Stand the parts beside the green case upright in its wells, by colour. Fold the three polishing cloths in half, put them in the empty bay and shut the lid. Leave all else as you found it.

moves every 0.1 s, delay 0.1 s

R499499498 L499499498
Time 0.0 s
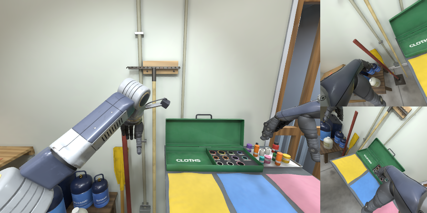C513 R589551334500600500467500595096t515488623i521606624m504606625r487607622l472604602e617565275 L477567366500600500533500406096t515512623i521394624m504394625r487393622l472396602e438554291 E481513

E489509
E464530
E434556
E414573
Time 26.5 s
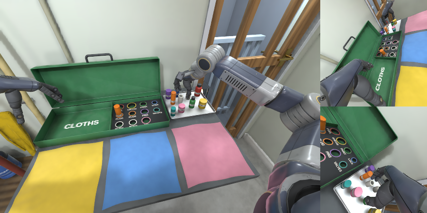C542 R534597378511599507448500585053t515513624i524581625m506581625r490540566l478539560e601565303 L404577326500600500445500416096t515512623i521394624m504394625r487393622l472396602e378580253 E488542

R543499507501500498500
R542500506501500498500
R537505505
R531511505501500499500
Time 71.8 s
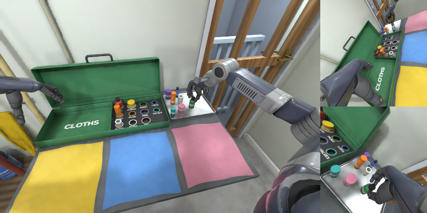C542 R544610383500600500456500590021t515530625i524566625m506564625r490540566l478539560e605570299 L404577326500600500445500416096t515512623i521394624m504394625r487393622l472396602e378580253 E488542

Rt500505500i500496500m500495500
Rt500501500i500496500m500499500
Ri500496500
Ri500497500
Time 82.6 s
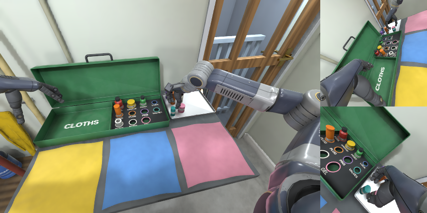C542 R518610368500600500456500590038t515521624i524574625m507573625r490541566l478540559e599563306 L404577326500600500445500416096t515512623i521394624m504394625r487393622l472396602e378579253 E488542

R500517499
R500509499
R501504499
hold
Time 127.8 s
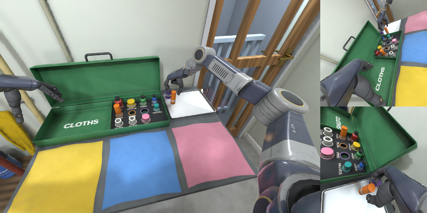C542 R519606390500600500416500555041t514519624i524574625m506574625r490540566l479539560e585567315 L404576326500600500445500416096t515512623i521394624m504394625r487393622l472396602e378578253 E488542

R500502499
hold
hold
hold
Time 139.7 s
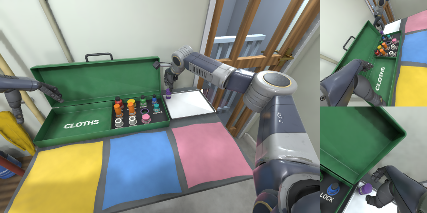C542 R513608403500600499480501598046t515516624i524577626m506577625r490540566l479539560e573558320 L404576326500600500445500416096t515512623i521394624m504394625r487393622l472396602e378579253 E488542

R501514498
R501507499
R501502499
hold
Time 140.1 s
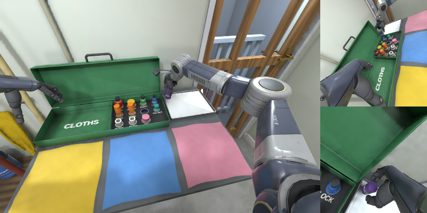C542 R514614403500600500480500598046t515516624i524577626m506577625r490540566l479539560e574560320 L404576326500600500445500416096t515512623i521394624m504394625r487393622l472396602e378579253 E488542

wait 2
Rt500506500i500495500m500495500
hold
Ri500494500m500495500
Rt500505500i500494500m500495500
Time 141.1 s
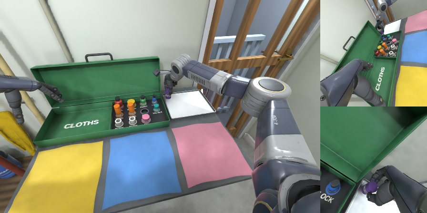C542 R514614403500600500480500598029t515524625i524568626m506568625r490540566l479539560e574560320 L404576326500600500445500416096t515512623i521394624m504394625r487393622l472396602e378579253 E488542

Rt500504499i499496499m500499499
Rt501512498i499493499m500498499r500500499l500501498
Rt501513498r500500497l501500497
Rt501514497i499493498m500496498l501500497
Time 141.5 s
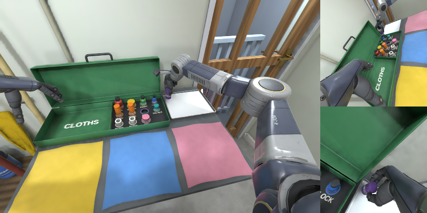C542 R514614403500600500480500598027t515524624i524566626m507566625r490540565l479539559e574560320 L404576326500600500445500416096t515512623i521394624m504394625r487393622l472396602e378579253 E488542

Ri499492498m499495498r500500497l501501497
Rt501513497r500500497l501500497
Rt502514497r500500497l500500498
Rr500500497l500500498
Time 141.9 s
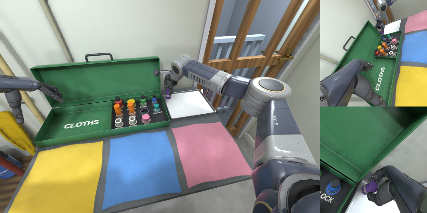C542 R514614403500600500480500598026t514525624i524566626m506566625r490540561l479540555e574560320 L404576326500600500445500416096t515512623i521394624m504394625r487393622l472396602e378579253 E488542

Rm500494498r500501497l500500498
R500498499t502515496i499491497l500501498
R500494499r500501498l500501498
R500487499
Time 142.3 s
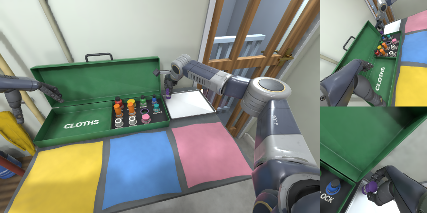C542 R514613403500600500480500598026t514525624i524566626m506566625r490541558l479540552e574560320 L404576326500600500445500416096t515512623i521394624m504394625r487393622l472396602e378579253 E488542

R501479498
R501471497r499501499l500501499e498484499
R502465495
R503469487t502515496i498490497r499502499
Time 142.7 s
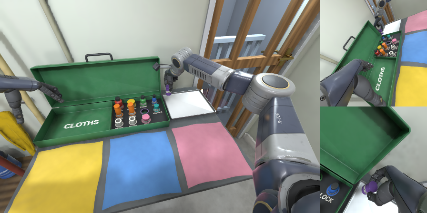C542 R514603403500600500480500598026t514525624i525566625m506566625r490541557l478541551e574554319 L404576326500600500445500416096t515512623i521394624m504394625r487393622l472396602e378579253 E488542

R504480475t503517495i498489497m500493497
R504491466
R503496464500498500500m500493498e522491488
R497499469500494500500m500494498e516495491
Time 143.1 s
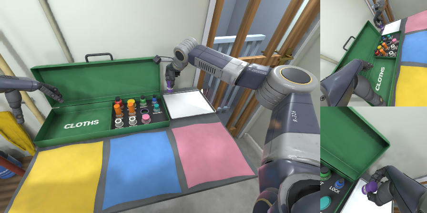C542 R515596391500600500479500598026t515525624i524566625m506565625r490543556l478542551e583549314 L404576326501600500445500416096t515512623i521394624m504394625r487393622l472396602e378579253 E488542

R487500478500490500500e504500498
R480500484499487500500
R477499487499485500500
R477499488500485500500
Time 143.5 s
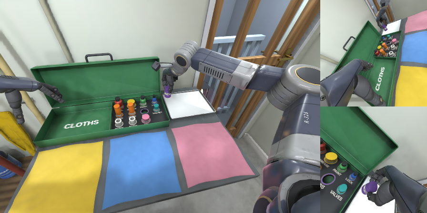C542 R508596382500600500464500593026t515525624i525566625m506565625r490543556l478542551e584550314 L404577326500600500445500416096t515512623i521394624m504394625r487393622l472396602e378579253 E488542

R477499487500485501500
R477500487500485501500e492505505
R478500488500485500500
R478499489500485500500
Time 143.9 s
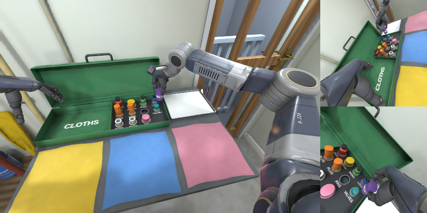C542 R498596377500600500443500582026t515525624i525566625m506565625r490543556l478542551e580552316 L404577326500600500445500416096t515512623i521394624m504394625r487393622l472396602e378580253 E488542

R477499488500485500500
R478499487500485500500
R478499488500485501500
R480504489500487501500e488506505
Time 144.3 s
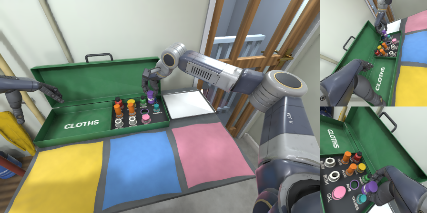C542 R488596372500600500425500566026t515525624i525566625m506565625r490543556l478542551e575556319 L404577326500600500445500416096t515512623i521394624m504394625r487393622l472396602e378580253 E488542

R484513491500489500500
R491519494500493500500
R497523497
R500520498
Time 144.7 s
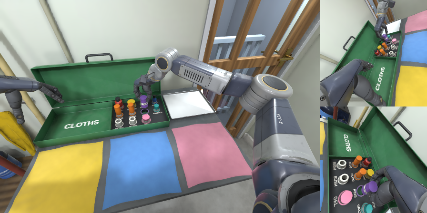C542 R481603369500600500417500555026t515525624i525566625m506565625r490543556l478542551e573561320 L404577326501600500445500416096t515512623i521394624m504394625r487393622l472396602e378580253 E488542

R501513499
R502507499
hold
hold
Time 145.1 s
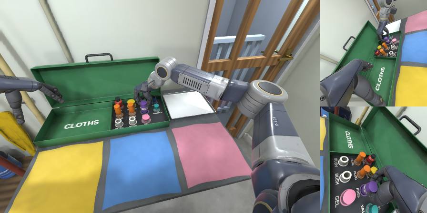C542 R481608369500600500417500556026t515525624i525566625m506565625r490543556l478542551e573563320 L404577326500600500445500416096t515512623i521394624m504394625r487393622l472396602e378580253 E488542

hold
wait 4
R500499500
hold
R500500500
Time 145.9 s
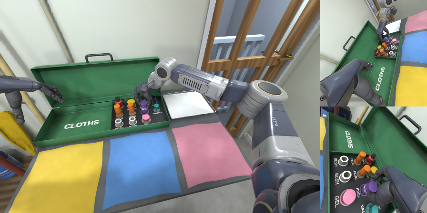C542 R481608370500600500417500556026t515525624i525566625m506565625r490543556l478542551e573563320 L404577326500600500445500416096t515512623i521394624m504394625r487393622l472396602e378580253 E488542

hold
R501502499
R501503499
R501504499t502517496i497488497
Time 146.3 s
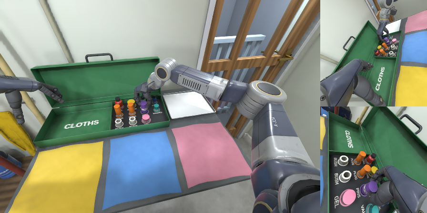C542 R481609370500600500417500556026t515525624i525566625m506565625r490543556l478542551e573564320 L404577326500600500445500416096t515512623i521394624m504394625r487393622l472396602e378580253 E488542

R501505499
R501505499
R501504499
R501504499e500500500
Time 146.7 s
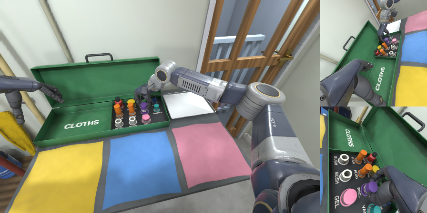C542 R481612370500600500417500556026t515525624i523566626m506565625r490543556l478542551e573565320 L404577326500600500445500416096t515512623i521394624m504394625r487393622l472396602e378580253 E488542

R501505499
R501504499
hold
R501501499
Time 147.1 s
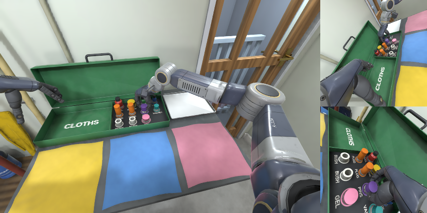C542 R481614370500600500417500556026t515525624i523566626m506565625r490543556l478542551e573565320 L404577326501600500445500416096t515512623i521394624m504394625r487393622l472396602e378579253 E488542

R501502499
hold
hold
Rt501513497i499491498m500496499
Rt500505499i500497499m500499499
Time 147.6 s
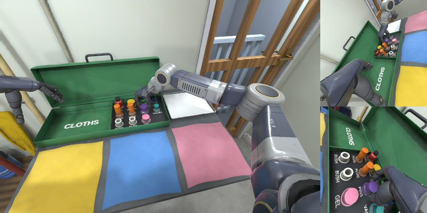C542 R481614370500600500417500556026t515525624i523566626m506565625r490543556l478542551e573566320 L404577326500600500445500416096t515512623i521394624m504394625r487393622l472396602e378579253 E488542

Rt500499500i500501500m500501500
Rt500498500i500502500m500502500
Rt500497500i499503500m500503500
Rt500496500i499504500m500504500
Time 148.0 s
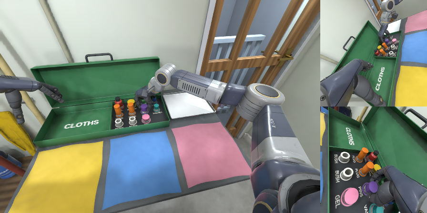C542 R481614370500600500417500556030t514523624i524568626m506567625r490543556l478542551e573566320 L404577326501600500445500416096t515512623i521394624m504394625r487393622l472396602e378579253 E488542

Rt501496500i500506500m500506500r500500503l500499504
Rt501498500r500499504l500499503
Rr500498507l501498506
Rr500499504l500499503
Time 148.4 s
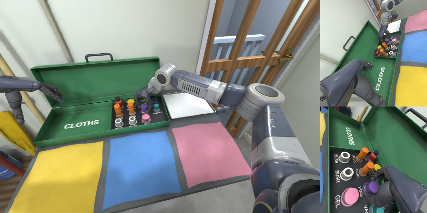C542 R481614370500600500417500556040t515519624i523574626m506573625r490542559l478541554e573566320 L404577326501600500445500416096t515512623i521394624m504394625r487393622l472396602e378579253 E488542

Rt500501500r500501503l500500503
Rr500500502l500500502
Rr500500502
hold
Ri500499499r500499501l501500501
E502500
Rr500499501 E518504
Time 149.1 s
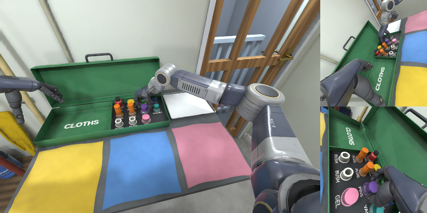C542 R481614370500600500417500556039t515520624i523574625m506574625r490541565l478539559e573566320 L404577326500600500445500416096t515512623i521394624m504394625r487393622l472396602e378579253 E488542

E547511
E579518
E600523
E603524
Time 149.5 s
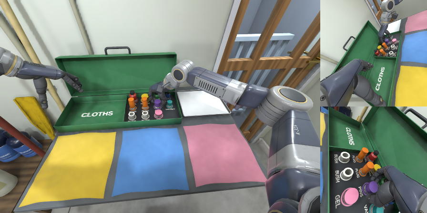C545 R513613371500600500431500573039t515520624i523573625m506574625r490540566l479539559e592564302 L429575346500600500428500431096t515512623i521394624m504394625r487393622l472396602e387578280 E501545

E586521
E555513
hold
hold
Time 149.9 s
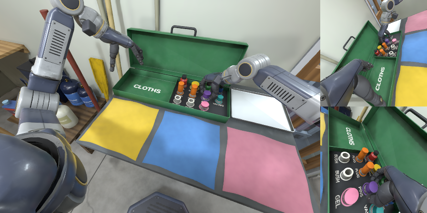C550 R562611359500600500460500592039t515520624i523573625m506574625r490540566l479539559e612563267 L474574364500600499409500460096t515512623i521394624m504394625r487393622l472396602e412576317 E521550

hold
hold
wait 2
R500499499
R500495499e499496502 L500495499e500495500
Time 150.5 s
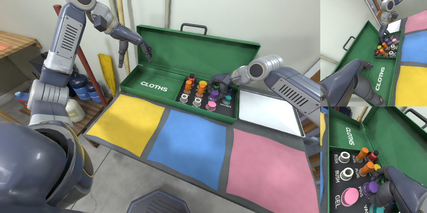C550 R565611357500600500462500593039t515520624i523573625m506574625r490540566l479539559e613563265 L476573364500600499408500461096t515512623i521394624m504394625r487393622l472396602e414576319 E522550

R500488499e499488501 L500488499e500488500
R500481499e499482501 L500480498e501481501
R500475498e499479501 L501475498e502477502
R500474498e499479501 L501474498e502476502
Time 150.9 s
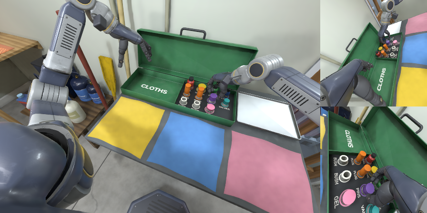C550 R564610357500600500462500593039t515520624i523573625m506574625r490540566l479539559e613562265 L476572364500600499408500461096t515512623i521394624m504394625r487393622l472396602e414576319 E522550

R500477499e499479501 L500476498e501478501
R500479499e499480502 L500478499e501479501
R500479499e499481501 L500479499e501480501
R500481499e499483501 L501482499e501482501
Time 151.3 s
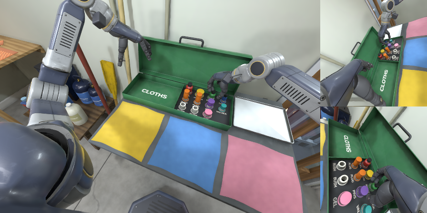C550 R564609358500600500462500593039t515520624i523573625m506574625r490540566l479539559e613561265 L476572364500600499408500461096t515512623i521394624m504394625r487393622l472396602e414575319 E522550

R501484498e499485501 L501483498e501484501
R501485498e499486501 L500484498e501485501
R500486499e499487501 L500486499e501487500
R500492499e499490502 L500492499e500491498
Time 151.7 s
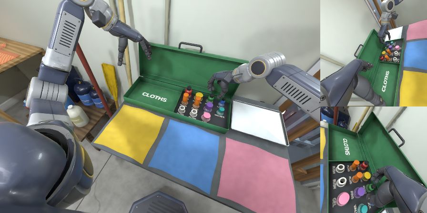C550 R565609357500600500462500593039t515520624i523573625m506574625r490540566l479539559e613562265 L476571364500600499408500461096t515512623i521394624m504394625r487393622l472396602e414575319 E522550

hold
hold
hold
hold
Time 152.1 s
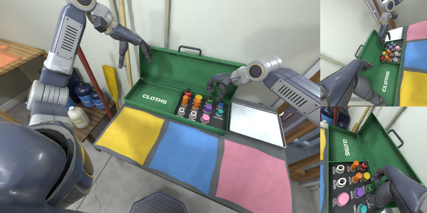C550 R565612357500600500462500593039t515520624i523573625m506574625r490540566l479539559e613563265 L476574364500600499408500461096t515512623i521394624m504394625r487393622l472396602e414577318 E522550

hold
hold
Li501500500r500513502l500503502
Li502500500m501500500r500540494l502524507
Li502500500m502500500r502561468l506556494
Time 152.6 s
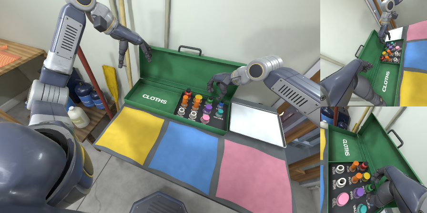C550 R565612357500600500462500593039t515520624i523573625m506574625r490540566l479539559e613563265 L476574364500600500408500461096t515512623i522395624m504394625r487411623l472403606e414576318 E522550

Lr503550450l507560465
Lr502524457l504537454
Lr501505479l501508468
Ll500499486
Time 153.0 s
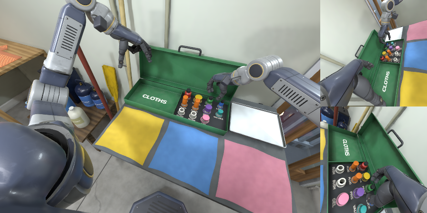C550 R565612357500600500462500593039t515520624i523573625m506574625r490540566l479539559e613563265 L476574364500600500408500461096t515512623i523394624m506394625r490461572l478462565e414576318 E522550

Rt500499500i500501500m500501500 Lt500499501i501503501m500502500r500499495l501499494
R498499497 L500501498t500490501i501513501m500510500r500499495
R495499495 L498504497501499500500t500488501i500514501m500512500
R490500491500502499500 L495508494501498500500t500485501i500511500m500512500
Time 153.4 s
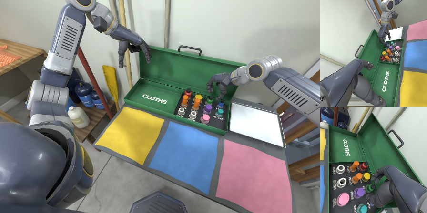C550 R564611357500600500462500593040t515519624i523574625m506574625r490540566l479539559e613563265 L476574364500600500408500461089t515506624i524404626m506400625r490460567l479461560e414577318 E522550

R483501486500504500500 L492513492500497500500t500487500i500511500m500512500
R475501481501505500500 L489519490500495500500t500487500i500511500m500512500
R470502477500506500500e499490501 L486525488500493500500t500487500i500511500m500512500
R467503476500507500500 L484527487500493500500t500489500i500509500m500512500
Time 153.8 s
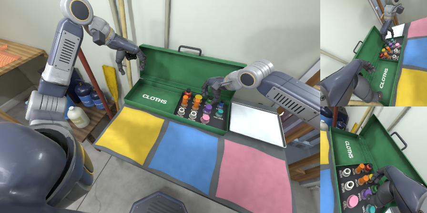C550 R553612349500600500469500595040t515519624i523574625m506575625r490540566l479539559e613559265 L471583360500600500411500454054t515488624i524420626m506417625r490460566l479461559e409586312 E522550

R466504476500507500500 L484527486500493500500t500495500i500503500m500502500
R465505478500507500500 L485528486500493500500t500502500i500502500m500501500e491523474
R465507479500507500500 L485528487500493501500t500499500i500503500m500502500
R465509481500507500500 L484528487500492501500t501486497i499509498m500510498r500500498l500500498
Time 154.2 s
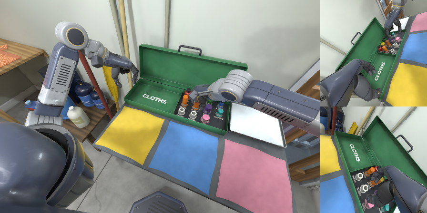C550 R538615340501600501480499598040t515519624i523574625m506575625r490540566l479539559e609557270 L464596355500600500417500444045t515484624i524424626m506422625r490460566l479461559e405597300 E522550

R465512482500507500500e480503520 L485528487500492500500t500497500i500501500m500503500r500500499l500500501
R464513483500507500500e476505522 L485527487500493500500r500500501l500500501
R464513484500507500500e472507523 L484527487500493500500r500500501
R464513484500507500500e468508523 L484527487500493500500i500499500
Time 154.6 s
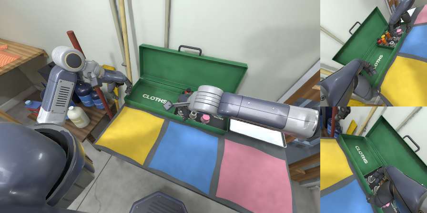C550 R522621333501600501491499600040t515519624i523574625m506575625r490540566l479539559e598559280 L457609350500600500424501435039t515480624i524426626m506426625r490460566l479461560e406609286 E522550

R464513483500508500500e467509522 L485528486500493500500
R465513484500508501500 L485528486500493501500
R465513484500507501500 L485527487500493501500
R465513484500507500500e460509515 L485527487500493500500
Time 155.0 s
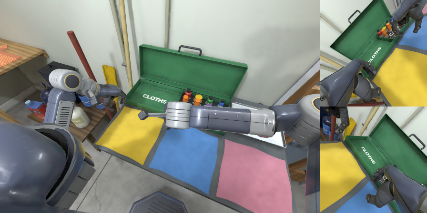C550 R506627326500600501502499600040t515519624i523574625m506575625r490540566l479539559e583564288 L450622344500600500432500427040t515481624i524426625m506426625r490460566l479461560e412620272 E522550

R464514484500507500500e457508514 L486528488500493500500e526522471
R469518486500506500500 L489529490500495501500e534526480
R477522489500505500500 L492530493500497501500e541525487
R487523494500503500500 L496527496500498501500e540517490
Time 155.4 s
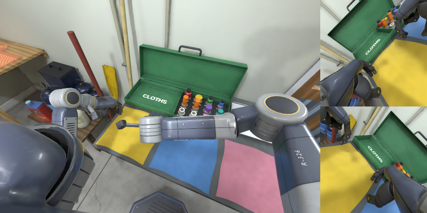C550 R492635321500600500512500599040t515519624i523574625m506575625r490540566l479539559e566569293 L445635341500600501438501422040t515481624i524426625m506426625r490460566l479461560e428630261 E522550

R496524497 L499523497e533512494
R500519498 L501516498e523507497
R500512498 L501510499500500500500e513504499
R500505498 L500505499e506502500
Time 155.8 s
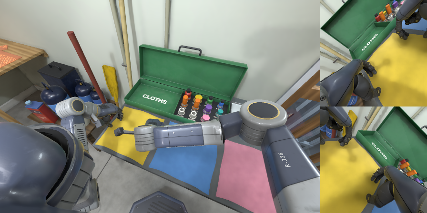C550 R490644320500600500513500599040t515519624i523574625m506575625r490540566l479539559e563574292 L444643340500600500439500421040t515481624i524426625m506426625r490460566l479461560e439634259 E522550

R500501499 L500501499
hold
hold
hold
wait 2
